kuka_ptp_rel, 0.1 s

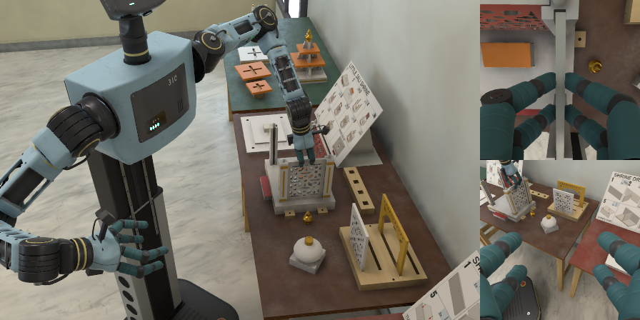R joints -37 47 52 123 124 -85 26, 335 -307 466, 31 85 -44, 94 -34 0, 70, tips 19 -43 131, 19 43 131, -19 43 131, -19 -43 131. L joints 56 93 -99 118 56 -50 170, 316 434 185, 12 12 -99, 64 -76 -1, 1, tips 19 9 130, 19 -9 130, -19 -8 131, -19 9 130. Torso joints 902. Base. Camera 882 -732 1198, -46 64 -62, 82 57 -3

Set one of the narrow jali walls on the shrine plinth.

L: GRIP(2.4)
L: SET_thumb({thumb_x 0.0, thumb_y 4.2, thumb_z 1.0})
L: SET_index({index_x 0.0, index_y -5.8, index_z 2.0})
L: SET_middle({middle_x 0.0, middle_y -6.2, middle_z 2.1})
L: SET_ring({ring_x 0.0, ring_y 6.2, ring_z 2.1})
